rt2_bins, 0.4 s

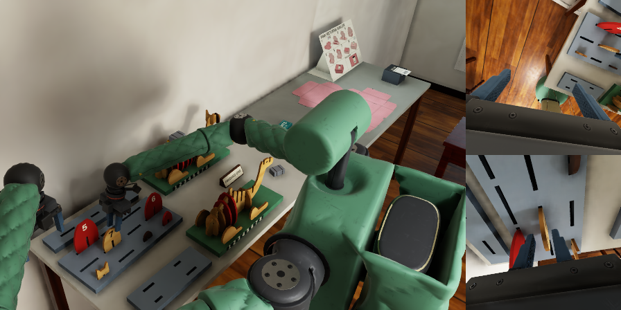R 798 -21 114, 3 21 -98, -99 13 0, 30. L 718 308 382, 0 0 -100, 0 -100 0, 110. Base. Camera -80 812 1296, 36 -72 -59, -88 -47 4

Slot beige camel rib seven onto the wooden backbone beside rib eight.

0 128 128 112 128 128 128 255 128 128 128 128 128 128 0 128 128 128
